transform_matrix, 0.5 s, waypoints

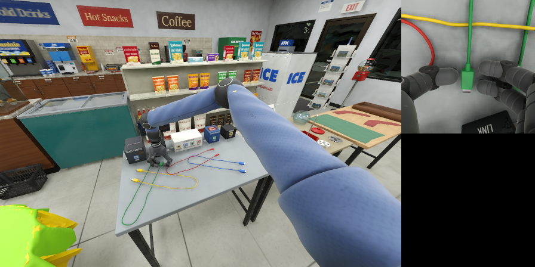R 829 82 2, 0 0 -100, 36 93 0, 26, tips 0 -25 158, 15 23 160, -15 23 160. Base. Head -14 33. Camera 145 -24 686, 81 -20 -55, -24 -97 0
matrix: -0.931 0.364 -0.001 0.829 0.364 0.931 0.001 0.082 0.001 0.001 -1.000 0.002; gripper: 0.026; thumb: 0.000 -0.025 0.158; index: 0.015 0.023 0.160; middle: -0.015 0.023 0.160
base: 0.000 0.000 0.000
head: -0.244 0.580

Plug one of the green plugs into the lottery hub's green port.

matrix: -0.931 0.364 -0.001 0.826 0.364 0.931 0.000 0.082 0.001 0.000 -1.000 0.000; gripper: 0.024; thumb: 0.000 -0.023 0.158; index: 0.015 0.021 0.160; middle: -0.015 0.021 0.160
